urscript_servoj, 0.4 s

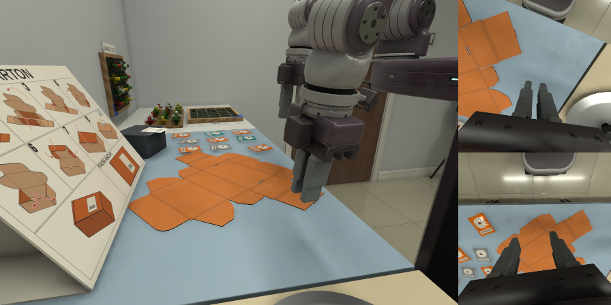R joints -12 19 27 115 0 13 2, 388 -122 140, 10 2 -99, -17 99 0, 54. L joints -3 39 25 92 20 22 -5, 471 136 80, 5 -13 -99, -17 98 -14, 14. Torso joints 711. Base. Camera 640 441 258, -16 -93 -34, -99 17 -2
servoj([-0.2024, 0.3379, 0.4676, 2.0131, -0.0038, 0.2186, 0.0348]) # right
rq_move(109) # right
servoj([-0.0591, 0.6762, 0.4448, 1.6016, 0.3497, 0.3800, -0.0892]) # left
rq_move(217) # left
set_torso([0.711])
set_base([0.000, 0.000, 0.0000])

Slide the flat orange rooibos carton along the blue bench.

servoj([-0.0908, 0.5591, 0.4700, 1.8415, -0.0286, -0.0485, -0.3280]) # right
rq_move(255) # right
servoj([-0.1655, 0.7296, 0.5617, 1.3720, 0.9560, 0.3584, -0.2715]) # left
rq_move(255) # left
set_torso([0.710])
set_base([0.000, 0.000, -0.0002])
